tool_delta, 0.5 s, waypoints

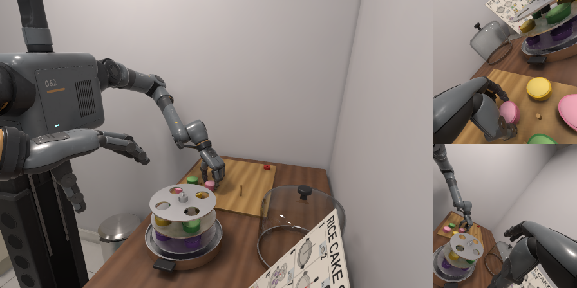R -183 212 391, 35 86 37, 60 -50 62, 96, tips 17 -13 122, 29 106 123, 6 107 125, -18 107 121. L -10 504 899, 1 100 -1, -72 1 69, 30, tips 17 -13 123, 26 -74 125, 6 -44 75, -13 -41 67. Base. Camera 544, 0 35 94, 100 -1 0

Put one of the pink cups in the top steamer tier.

R500500500 L501500489500499500483t501487499i499512497m500500494r500500494 B500500500
